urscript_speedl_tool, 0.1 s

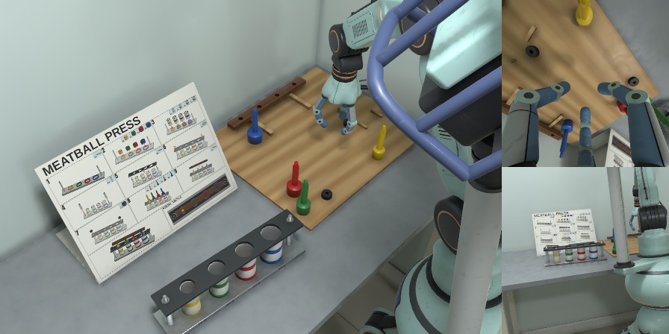R 215 996 1099, -1 100 -1, -51 -1 -86, 47, tips 0 -35 147, 26 15 147, -26 15 147. Base. Camera 1128, 0 73 69, 100 0 0

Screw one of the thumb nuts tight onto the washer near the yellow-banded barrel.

speedl(in_tool([-0.011, -0.220, 0.079, -0.01, -0.01, -0.55]), a=5)
rq_move(205)
set_thumb([0.000, 0.106, -0.020])
set_index([-0.111, -0.062, -0.040])
set_middle([0.112, -0.064, -0.040])
set_base([0.000, 0.000, 0.00])
